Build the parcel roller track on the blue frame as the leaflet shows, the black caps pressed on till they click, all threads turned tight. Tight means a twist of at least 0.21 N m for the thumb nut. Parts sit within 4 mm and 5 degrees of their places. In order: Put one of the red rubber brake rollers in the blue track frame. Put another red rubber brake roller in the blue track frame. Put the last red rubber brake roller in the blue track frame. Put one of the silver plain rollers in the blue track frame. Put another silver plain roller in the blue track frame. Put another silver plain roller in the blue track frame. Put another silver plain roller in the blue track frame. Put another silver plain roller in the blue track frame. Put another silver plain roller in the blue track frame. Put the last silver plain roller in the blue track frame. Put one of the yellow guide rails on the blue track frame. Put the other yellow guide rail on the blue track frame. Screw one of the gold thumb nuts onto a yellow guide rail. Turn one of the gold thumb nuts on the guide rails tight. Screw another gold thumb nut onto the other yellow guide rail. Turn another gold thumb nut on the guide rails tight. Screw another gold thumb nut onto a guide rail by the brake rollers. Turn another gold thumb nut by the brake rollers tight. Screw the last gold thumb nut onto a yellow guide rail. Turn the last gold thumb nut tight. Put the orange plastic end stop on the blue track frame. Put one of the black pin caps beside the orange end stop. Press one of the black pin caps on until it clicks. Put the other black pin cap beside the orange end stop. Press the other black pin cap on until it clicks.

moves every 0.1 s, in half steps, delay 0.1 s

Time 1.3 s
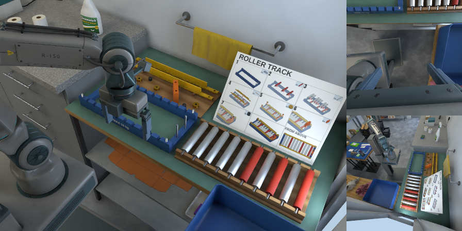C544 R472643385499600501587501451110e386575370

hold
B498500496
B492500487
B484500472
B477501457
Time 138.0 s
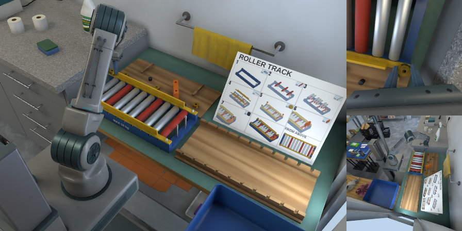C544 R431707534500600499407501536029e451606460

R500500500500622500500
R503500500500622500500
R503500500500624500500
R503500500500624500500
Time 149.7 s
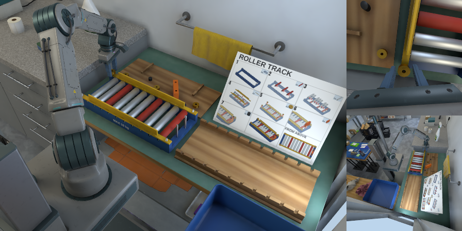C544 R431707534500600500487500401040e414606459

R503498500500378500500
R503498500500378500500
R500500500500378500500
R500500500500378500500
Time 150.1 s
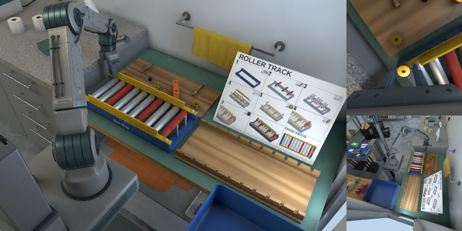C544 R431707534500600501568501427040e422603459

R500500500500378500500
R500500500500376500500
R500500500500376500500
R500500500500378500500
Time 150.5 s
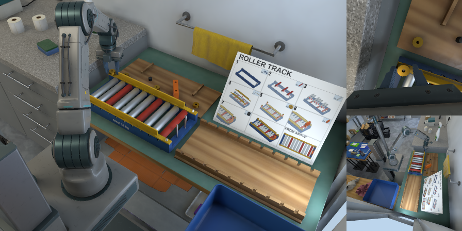C544 R431708534500600500600500507040e431603459

R500500500500378500500
R500500500500378500500e530502502
R500500500500378500500
R499500498500378500500
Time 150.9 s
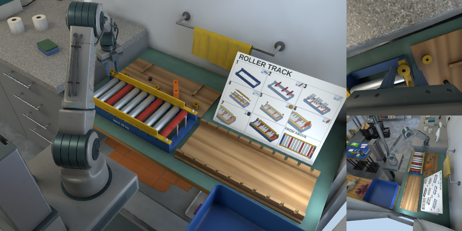C544 R431708534499600500558500582040e438603460

R500500500500378500500
R500500500500378500500
R499500498500378500500
R499498498500382500500
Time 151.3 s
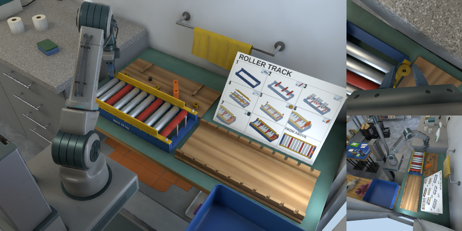C544 R431708534500600499473501596040e446605460

R500498500501410502500
R500500500501444502460
R502502499500474500500
hold
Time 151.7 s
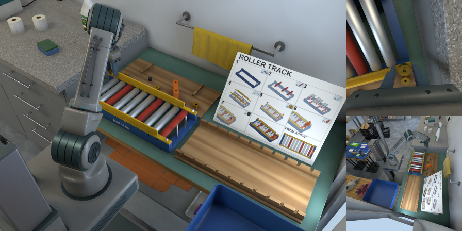C544 R431708534500600500426500567029e450606460

hold
hold
hold
R502500499500550500500
R502500499500598500500
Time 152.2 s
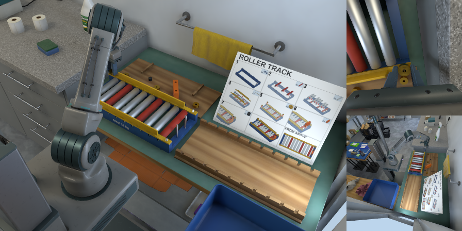C544 R431708534500600500433500574029e449606460

R502500499500620500500
R502500499500622500500
R502500499499622498500
R502502499499622498500
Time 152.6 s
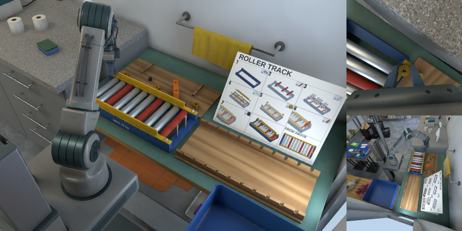C544 R431708534500600500513500599029e442604460

R502502499498620501500
R502500499498620501500
R502500499500622500500e454498500
R502500499499622498500
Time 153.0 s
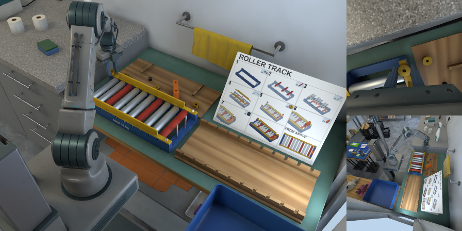C544 R431708534499600501585500553029e434603459

R502500499499622498500
R502500499500620500500
R502500499500620500500
R502500499498620501500
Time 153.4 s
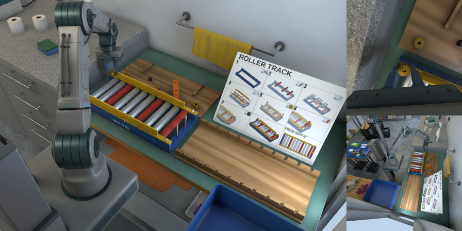C544 R431708534500600501595500470029e425603459

R502500499498622501500
R503500498500622500500
R503500498500620500500
R503500498499620498500
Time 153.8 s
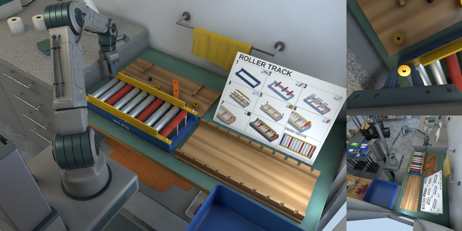C544 R431708534500600501538501407029e418604459

R502500499499622498500
R502500499499622498500
R502500499500620500500e457518503
R502500499500618500500
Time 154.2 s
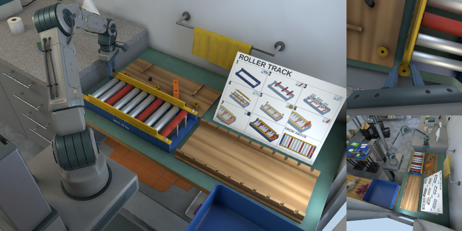C544 R431707535500600500453500411029e410607460

R502500499499604498500
R502500499499586498500
R502500499500564500500
R502500499500548500500
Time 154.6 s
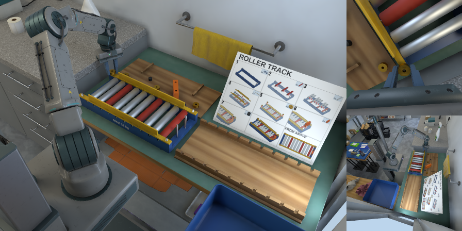C544 R431707534500600500410500457029e404610460

R502500499500528500500
R500500500
hold
hold
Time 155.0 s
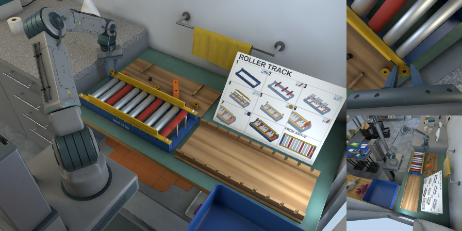C544 R431707534500600500405500468028e403611460

R500500500500534500500
R500500500500562500500
R500500500500550500500
hold
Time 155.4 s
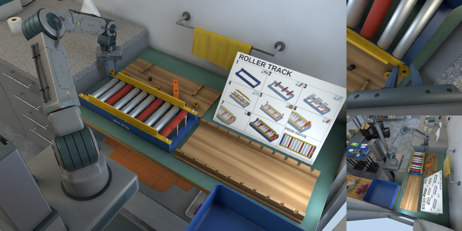C544 R431707534500600500400500494027e402612460

R500500500500506500500
hold
hold
R500500500500514500500
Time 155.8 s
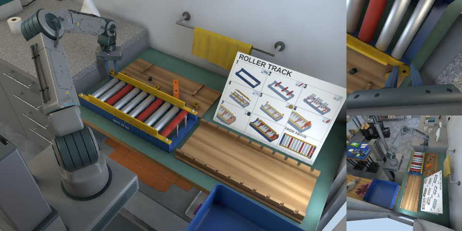C544 R431707534500600500400500498027e401612460

R500500500500524500500
hold
R500500500500510500500
hold
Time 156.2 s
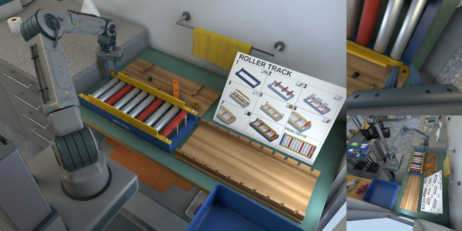C544 R431707534500600500400500508027e400613461

hold
R500500500500502500513
hold
hold
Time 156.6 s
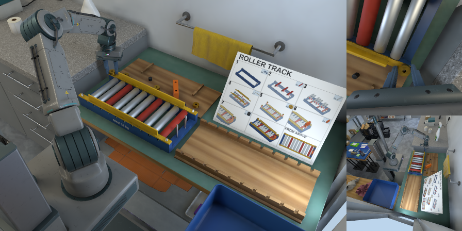C544 R431707534500600500400500508040e400613461

hold
hold
hold
R502486499500490500500
R502470499500476500500
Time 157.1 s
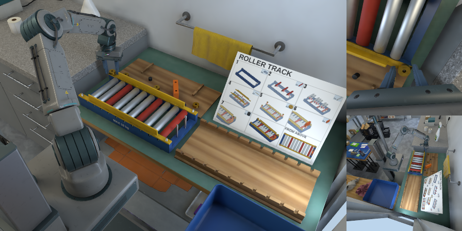C544 R431707534500600500400500506040e400612460

R503448500500448500500
R501436502500424500500
R505428504500408500500
R505426504500400500500e530466479
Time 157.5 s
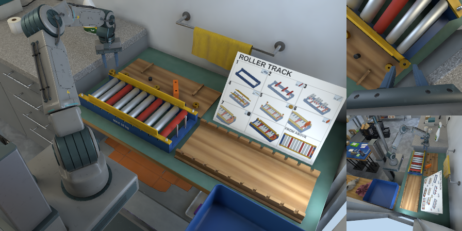C544 R431694535500600500409500459040e406605456

R509424508500398500500
R513428510500398500500
R525444519500404500500
R535464529500410500500
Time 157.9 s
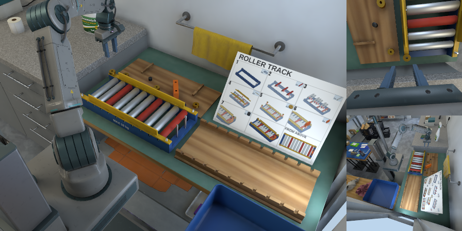C544 R434680537500600500459500409040e413600454

R540490535500414500500
R540510535500416500500
R532538528500410500500
R522560521500402500500
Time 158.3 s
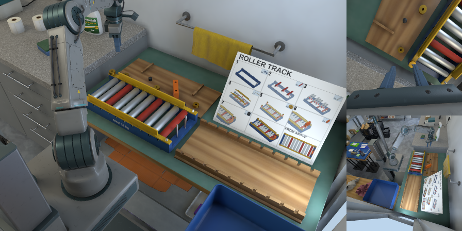C544 R442681544500600500521500402040e422604460

R513572513500398500500
R508574507500398500500
R505574504500398500500
R504574502500398500500e522522518
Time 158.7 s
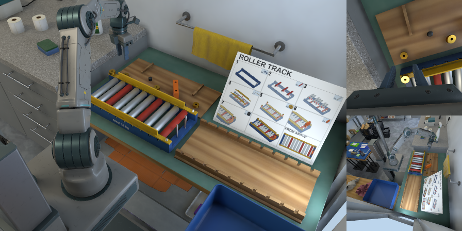C544 R444697546500600500581500442040e428609465

R504572502500404500500e519522518
R501566502501414502500
R500556500501434502500
R500542500500454500500
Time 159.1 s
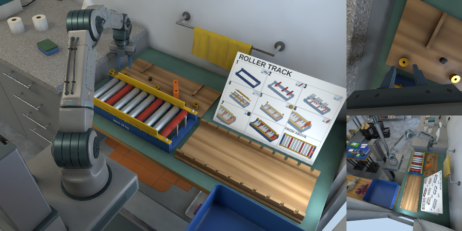C544 R444711546499600500600501499040e433614468

R500522500500476500500
hold
hold
hold
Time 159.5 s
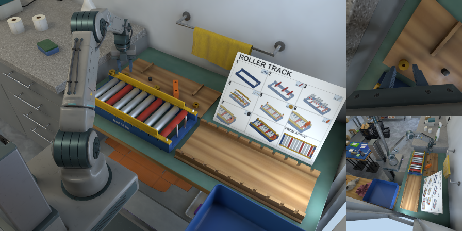C544 R444714546499600500599501510040e434615469

R498506501502500499500
R498516501
R499526498
R500532500499500498500
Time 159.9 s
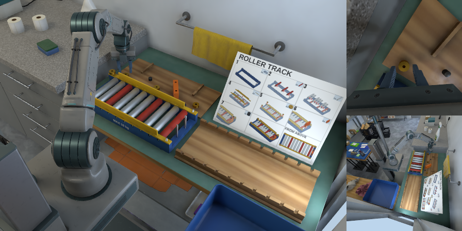C544 R444717547500600501600500510040e433616470

R500528500
R500518500
R502508499
hold
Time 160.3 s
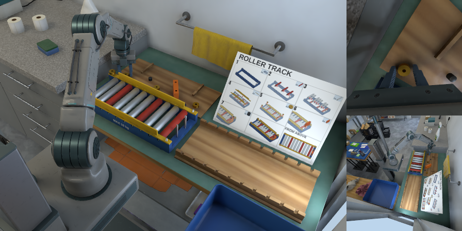C544 R444721547501600500599499510040e433618471

hold
R499500498500500500460
hold
hold
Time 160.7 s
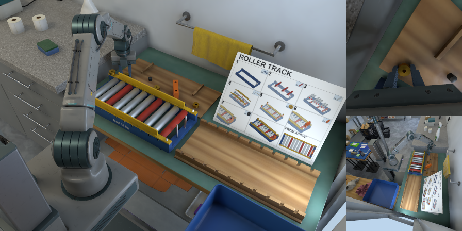C544 R444721546501600500599499510029e433618471

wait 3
R500486500500496500500
R500472500500488500500
R498450497500464500500
R493436491500438500500
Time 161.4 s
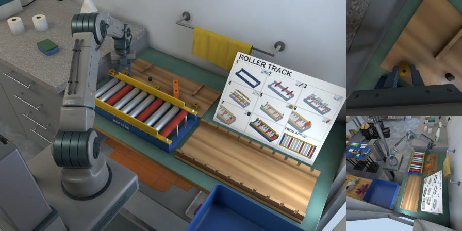C544 R444718547501600500599499514029e433617470

R485426481500418500500
R477428470500406500500
R468436459500402500500
R461448449500400500500
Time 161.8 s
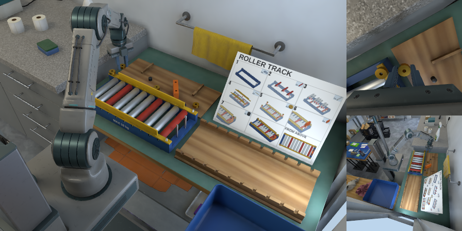C544 R440703542500600501571499570029e437605461

R453460443500400500500
R449470438500400500500
R448480437497400500500e499460453
R448488434497400500500e497466457
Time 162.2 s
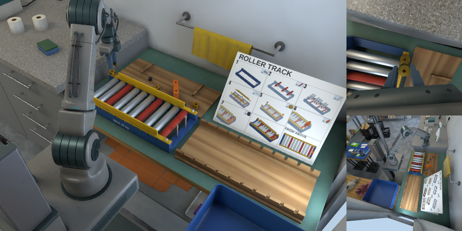C544 R431695529500600501507499600029e439595451

R446496433500402500500
R448498434500402500500
R450500432500400500500
R447504432498400501500
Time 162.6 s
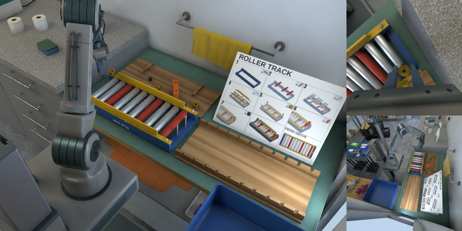C544 R420694515500600500440500580029e439589442

R448508434498402501500
R450514435499402498500
R452524438500404500500
R458532446500412500500
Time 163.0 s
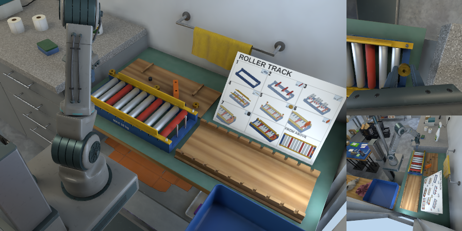C544 R410697501501600500402501521029e440586438

R473532465498438501500
R485526484498468501500
R495516494500488500500
hold
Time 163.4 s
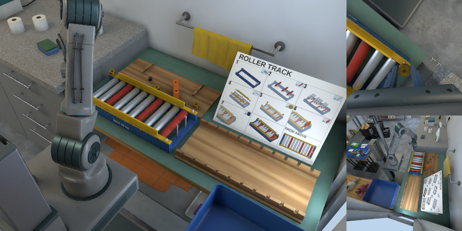C544 R405703495500600499402500482029e441587439

hold
hold
R501504502
R501510502
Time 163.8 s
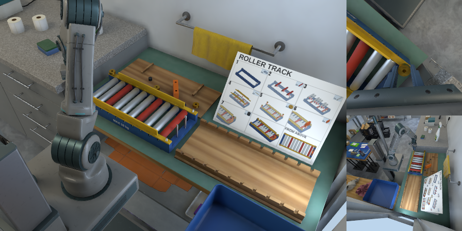C544 R405703495501600500402500482029e440587440

R501516502
R502518499
R502512499
R500504500
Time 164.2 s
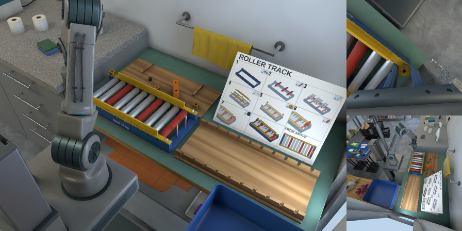C544 R405707495501600500402500482029e440588442

hold
hold
R500500500500548500500
R500500500500596500500
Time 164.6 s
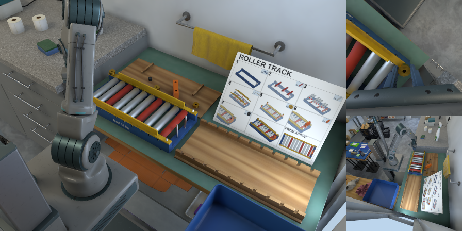C544 R405707495500600499400500493029e440588441

R500500500500620500500e459490489
R500500500500620500500
R501500502500620500500
R501500502500620500500
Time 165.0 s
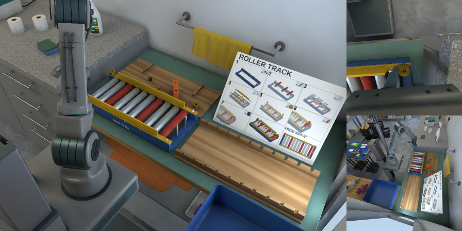C544 R405707495500600500423500563029e433587440

R501500502500622500500
R501500502500622500500
R503500500500620500500
R503500500500620500500
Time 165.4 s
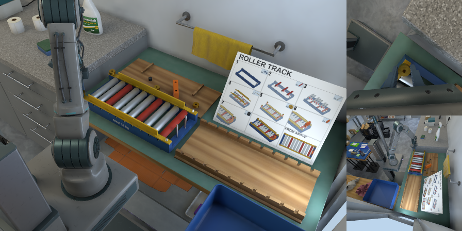C544 R405707495500600500499500600029e427586438

R503500500500622500500
R503500500500622500500
R503500500500620500500e464500493
R503500500500620500500
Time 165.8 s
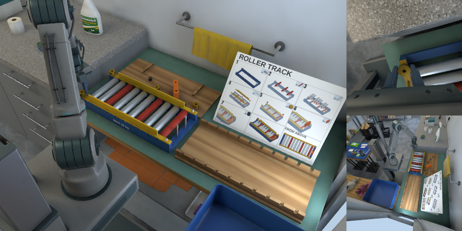C544 R405707495499600500583500556029e420585435

R502500499500622500500
R502500499500622500500
R502500499500620500500
R502500499498620501500
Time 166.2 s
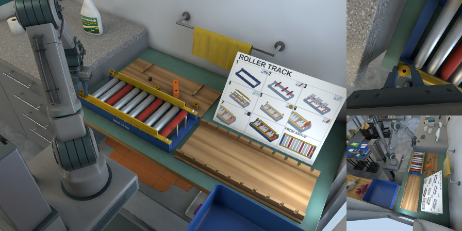C544 R405707495500600501596500473029e413585434

R502500499498622501500
R502500499500622500500
R502500499500620500500
R502500499500620500500e460510491
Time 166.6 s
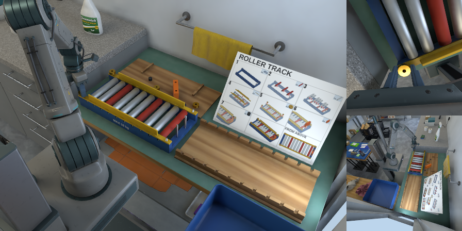C544 R405707495500600500541500409029e407586432

R502500499500620500500
R502500499500622500500
R502500499500622500500
R502500499499620498500
